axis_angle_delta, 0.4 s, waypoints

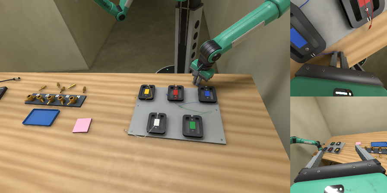R 575 -231 405, 40 90 -16, 90 -42 -15, 110. L 445 446 15, 0 -20 -98, -10 -97 20, 10. Camera 1005 723 586, -40 -55 -74, -71 70 -13

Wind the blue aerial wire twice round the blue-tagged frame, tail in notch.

right position: 0.0 0.0 0.0; rotation: 0.26 0.05 -0.96 0.6
left position: -0.2 -1.8 0.0; rotation: -0.09 -0.15 -0.98 7.3; gripper: 1.0
